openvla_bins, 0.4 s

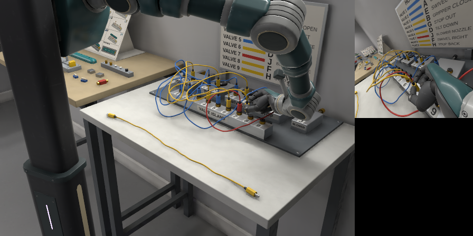R 216 -37 1166, -79 33 51, 31 -49 81, 2, tips 18 35 106, 18 58 107, 7 46 62, -10 43 56, -22 42 51. Base. Camera 600, -2 -89 -46

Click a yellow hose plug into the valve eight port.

134 129 128 128 128 128 0 128 128 128 128 128 128 128 128 128 128 128 128 128 128 128 128 128 128
